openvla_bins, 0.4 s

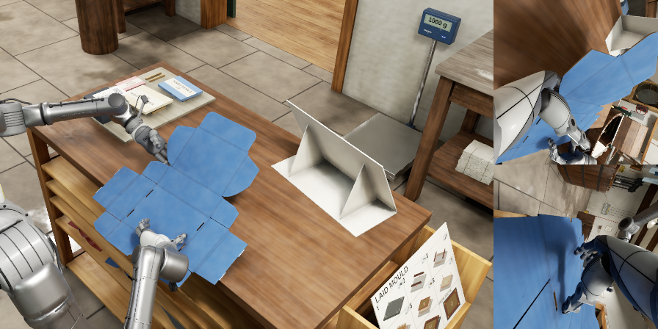R -247 209 1598, 27 -23 94, -95 -20 22, 104, tips 9 -9 133, 29 113 135, 6 113 136, -11 113 132. L -249 -33 1707, 58 49 -65, -40 -52 -75, 104, tips 9 10 133, 25 -113 135, 7 -113 136, -11 -113 132. Base. Camera 1189, 5 -78 -63

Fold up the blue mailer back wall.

129 130 129 138 109 155 246 128 128 128 126 128 128 128 128 128 128 128 128 107 152 115 188 162 100 255 128 128 128 128 128 128 128 128 128 128 128 128 128 128 128
